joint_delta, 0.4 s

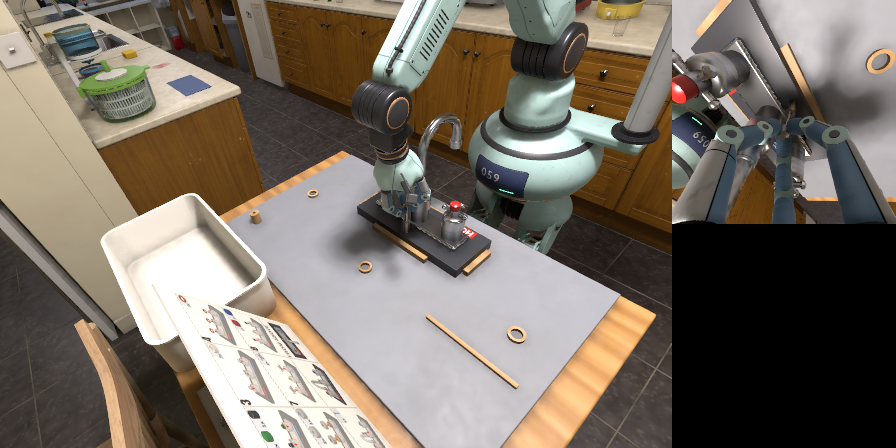R joints 1 32 100 -1 58 59, 446 -7 973, -25 -1 -97, 49 -86 -12, 10, tips 0 -13 146, 11 6 146, -12 7 146. Torso joints 314. Base. Camera 896 406 1472, -41 -63 -66, -77 62 -12

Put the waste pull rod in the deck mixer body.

R500497479500524500509t500496500i503502500m496502500 B500500500
